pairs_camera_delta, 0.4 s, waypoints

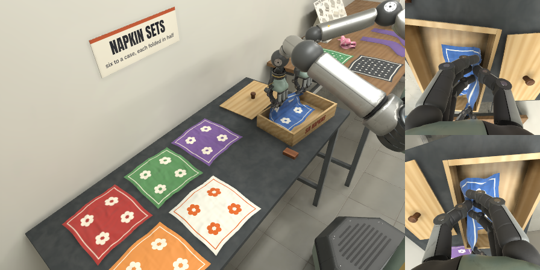R 501 -232 1480, 9 76 64, 63 45 -62, 0, tips 0 -9 145, 23 -3 146, 0 8 148, -23 -4 145. L 354 -150 1390, 9 76 65, -64 -45 62, 0, tips 0 10 145, 23 3 144, 0 -8 148, -23 2 146. Base. Camera 934, -9 -76 -64

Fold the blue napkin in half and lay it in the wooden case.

R: position x=+17 y=+23 z=+2 rotation rx=-0.2 ry=-1.4 rz=-1.2 thumb thumb_x=+0 thumb_y=+11 thumb_z=-5 index index_x=+0 index_y=-2 index_z=-1 middle middle_x=+0 middle_y=-9 middle_z=-3 ring ring_x=+0 ring_y=-2 ring_z=-1 | L: position x=+22 y=+29 z=-3 rotation rx=-0.1 ry=-1.4 rz=-1.1 thumb thumb_x=+0 thumb_y=-11 thumb_z=-6 index index_x=+0 index_y=+0 index_z=+0 middle middle_x=+0 middle_y=+10 middle_z=-4 ring ring_x=+0 ring_y=+4 ring_z=-2 | base forward=+0 left=+0 turn_left=+0.0
